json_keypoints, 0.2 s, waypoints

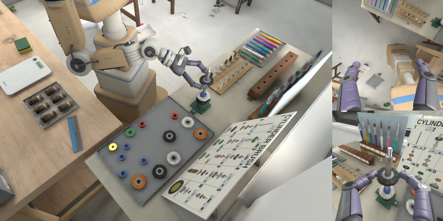R 559 -245 178, 91 9 -41, 10 -100 0, 51, tips 0 -33 146, 0 34 146. L 421 214 479, 0 0 -100, 0 -100 0, 126, tips 0 75 146, 0 -74 147. Base. Camera 622 -822 804, -20 51 -83, 93 37 1
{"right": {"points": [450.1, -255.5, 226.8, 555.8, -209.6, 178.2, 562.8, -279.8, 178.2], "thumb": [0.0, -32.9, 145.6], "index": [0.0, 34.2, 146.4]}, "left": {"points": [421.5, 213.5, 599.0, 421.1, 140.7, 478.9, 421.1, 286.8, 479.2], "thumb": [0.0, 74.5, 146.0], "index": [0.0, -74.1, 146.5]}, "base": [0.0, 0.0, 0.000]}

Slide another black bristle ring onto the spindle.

{"right": {"points": [450.1, -255.6, 184.9, 556.7, -217.2, 136.3, 562.1, -272.7, 136.4], "thumb": [0.0, -23.7, 143.8], "index": [0.0, 20.7, 143.8]}, "left": {"points": [421.4, 213.7, 599.0, 421.2, 140.9, 478.9, 421.2, 287.0, 479.1]}, "base": [0.1, 0.0, 0.000]}
